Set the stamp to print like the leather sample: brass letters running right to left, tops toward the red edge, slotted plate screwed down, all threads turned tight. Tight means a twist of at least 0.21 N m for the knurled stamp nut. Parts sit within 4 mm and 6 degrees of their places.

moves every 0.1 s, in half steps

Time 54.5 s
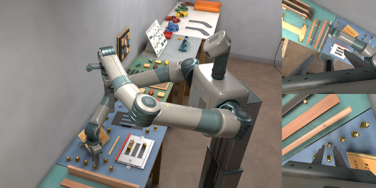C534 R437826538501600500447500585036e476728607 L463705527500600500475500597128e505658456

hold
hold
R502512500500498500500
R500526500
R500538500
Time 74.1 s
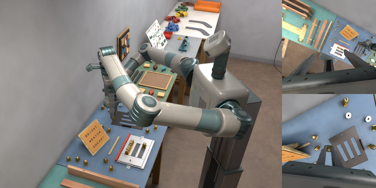C534 R459819633499600501581500558019e516707680 L463705527500600500475500597128e505658455

R617494361498576498500e491512491
R619498359498576498500
R617500359498576498500
R617504361498576500500
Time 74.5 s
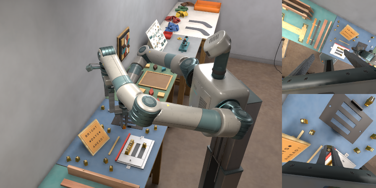C534 R479819610500600500598500518019e514711678 L463705527500600500475500597128e505658455

R615506365498574500500
R608508371500572500500e454566443
R593508390500560498500
R574506413500548498500
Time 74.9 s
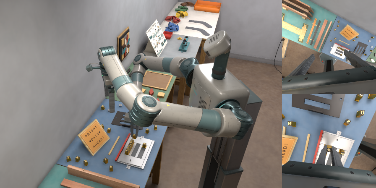C534 R497821590500600501598500479019e507721669 L463705527500600500475500597128e505658456

R550504443498532498500
R530502468498520500500
hold
R506498494
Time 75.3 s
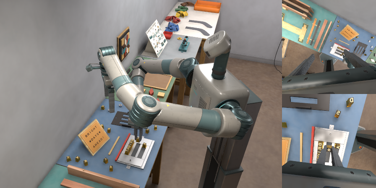C534 R502821584500600500595500467019e505727664 L463705527500600500475500597128e505658456

hold
hold
hold
hold
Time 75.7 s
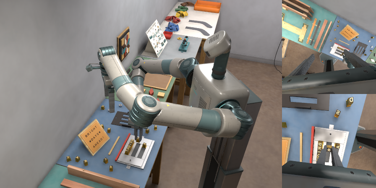C534 R502821584500600500595500467019e505727664 L463705527500600500475500597128e505658456

R504508500
R504518500
R504532502
R504536502
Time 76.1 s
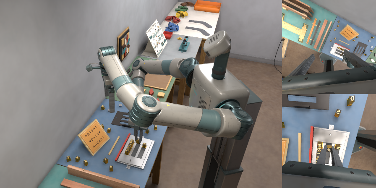C534 R502825584500600500595499467019e505728664 L463705527500600500475500597128e505658456

R504532502
R504526502
R504516500
R502510500
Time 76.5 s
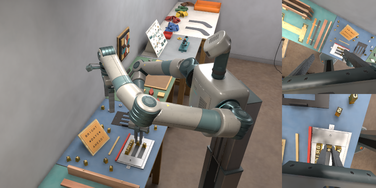C534 R502830585500600500595500467019e506731663 L463705527500600500475500597128e505658456

hold
R502502500
hold
hold
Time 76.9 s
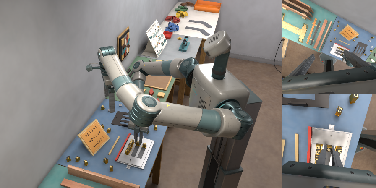C534 R502830585500600500595500467019e506731663 L463705527500600500475500597128e505658456

hold
R504498498502498500513
hold
hold
R502498498500500500500
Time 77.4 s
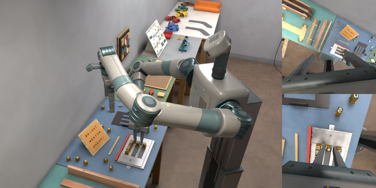C534 R502830585500600500595500468032e506731663 L463705527500600500475500597128e505658456

R502494498
R502480498
R502464498
R504458502500504500500
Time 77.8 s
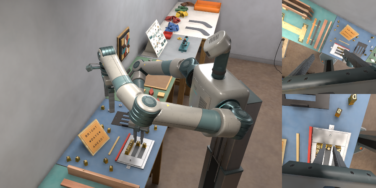C534 R502827585500600500595500468032e506730663 L463705527500600500475500597128e505658456

R509460509500510500500
R522468527500524500500e518474529
R537478546500540500504
R555486576500562500500
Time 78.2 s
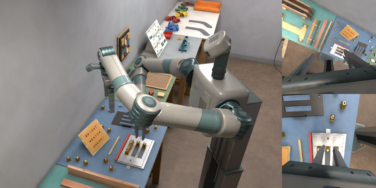C534 R506822590500600500588500453036e509726668 L463705527500600500475500597128e505658456

R574490597500582500500
R585496614500596500500
R591504620500602500500
R591512620502602500500
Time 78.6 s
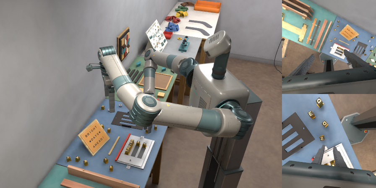C534 R517822607500600499557499418036e526718683 L463705527500600500475500597128e505658456

R587516614502598500500
R574518597502584500500
R559516578500568500500
R539512551500544500500
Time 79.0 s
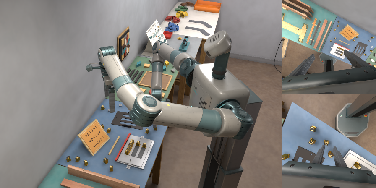C534 R531825626500600500504500400036e539707692 L463705527500600500474500597128e505658456

R524506530500526500500
hold
hold
hold
hold
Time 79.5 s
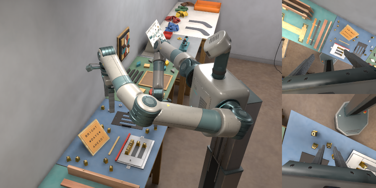C534 R533826629500600500497500400036e542704693 L463705527500600500475500597128e505658456

R502516498
R502532498
R502542498
R502540500
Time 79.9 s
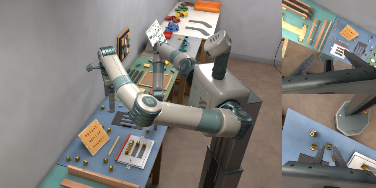C534 R533831628500600500497500400036e541707692 L463705527500600500475500597128e505658456

R502526498
R504514500500500500464
R504502498
hold
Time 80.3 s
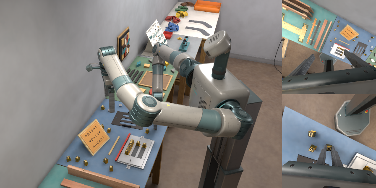C534 R533834629500600500497500400020e540710691 L463705527500600500475500597128e505658456

hold
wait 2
R502496498
R502478498
R500456498
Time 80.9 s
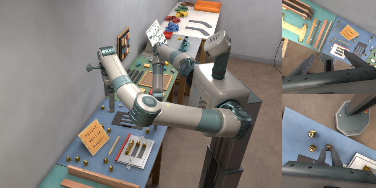C534 R533832629500600500497500400019e540709691 L463705527500600500475500597128e505658456

R498438496502498500500
R491434491502494500500
R473442476500478500500
R449452459500462500500
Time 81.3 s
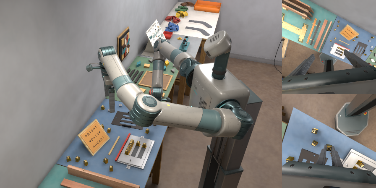C534 R530822627500600500504500400019e541703693 L463704527500600500475500597128e505658456

R426468427500438500500e446540474
R410478396500418500500
R408488370500404500500
R413494352500396500500
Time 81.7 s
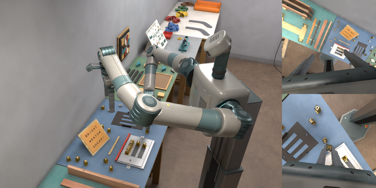C534 R515819609501600500549500413019e530713686 L463705527500600500475500597128e505658456

R424502347500396502500e371592394
R431506351500400502500e375576386
R442508374498416502500e396552395
R452506401498432500500
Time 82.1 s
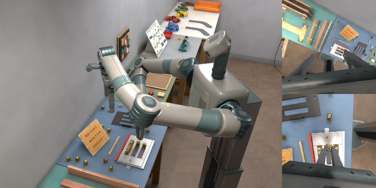C534 R503820585500600500588500453019e509727667 L463705527500600500475500597128e505658456

R470504436498456500500
R482502465500474502500
R493500486
hold
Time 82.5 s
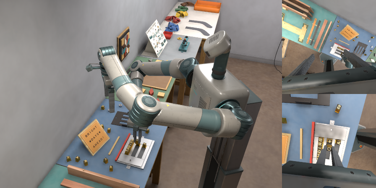C534 R500821579500600500594500467019e502730660 L463705527500600500475500597128e505658456

R502498498500500500500
hold
hold
hold
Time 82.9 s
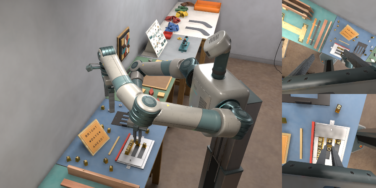C534 R500821579500600500595500467019e502730660 L463705527500600500475500597128e505658456

R502508498
R504520498
R504534500
R504540502
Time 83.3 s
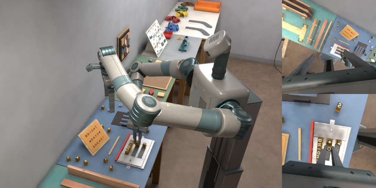C534 R500825579500600500594500467019e503732659 L463705527500600500475500597128e505658456

R504536502
R504528502
R504518502
R504512500
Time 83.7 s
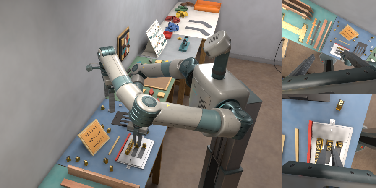C534 R500830579500600500594500467020e504734659 L463705527500600500475500597128e505658456

hold
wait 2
R502500498500500500513
hold
hold
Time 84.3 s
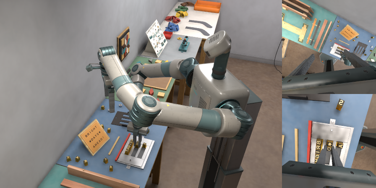C534 R500831579500600500595500467020e504735659 L463705527500600500475500597128e505658456

hold
hold
hold
R504488498
R504470500
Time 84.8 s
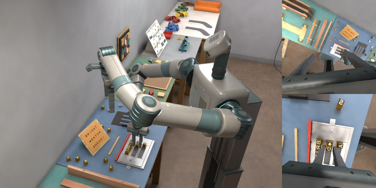C534 R500831579500600500595500467032e504735659 L463705527500600500475500597128e505658456

R500456498
R496454496
R483462487
R459472475500502500500e471484480
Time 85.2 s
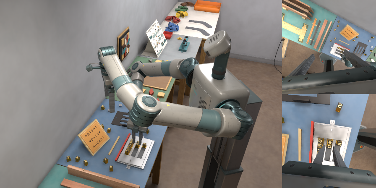C534 R499824579500600500594500467032e503732659 L463705527500600500475500597128e505658456

R430482459498504500504
R401488444496508502500
R378492432494512502500
R364492427494514504500
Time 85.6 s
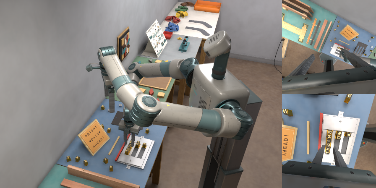C534 R484822570500600498593499464036e496731652 L463705527500600500475500597128e505658456

R356494427492518505500e450502429
R352496430490522507500e454502429
R350498436487526509500e460504429
R345500442487530509500e466508430
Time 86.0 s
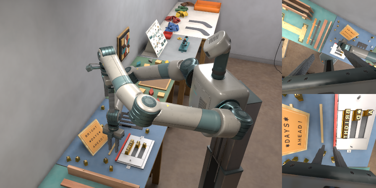C534 R459822558497600493588499453036e488731640 L463705527500600500475500597128e505658456

R343504448485532511500e470512430
R338506458485536513500
R336508469485538515500
R333508481485542517500
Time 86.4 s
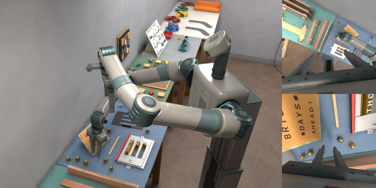C534 R432823550490598486577499436036e484733628 L463705527500600500475500597128e505658456

R336510494485544519500
R341512504485546521500
R359512515489542521500
R383510519491536519500
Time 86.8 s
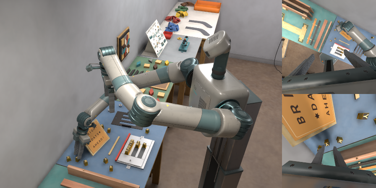C534 R404825549476595481558499419036e481736617 L463705527500600500475500597128e505658456

R417506519495526516500
R449502513497516510500
R476500506500508506500
R492500503500504504500
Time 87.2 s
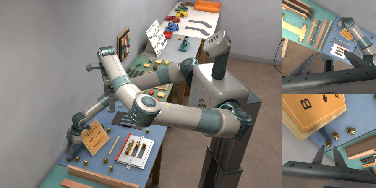C534 R392826552469593482548500412036e480737611 L463705527500600500475500597128e505658456

hold
R504498500
hold
hold
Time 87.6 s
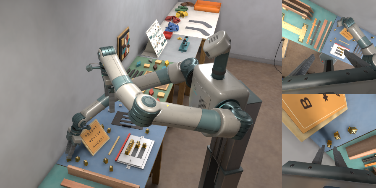C534 R392827552467593482547500412036e480737611 L463705527500600500475500597128e505658456

hold
hold
R504512500
R504526500
R504536500
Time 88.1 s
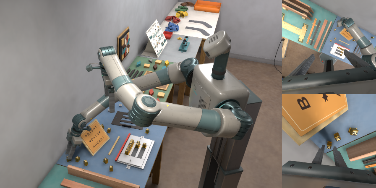C534 R392830552467593482547500412036e481738610 L463705527500600500475500597128e505658456

R504534498
R504524498
R504512498500500500464
hold
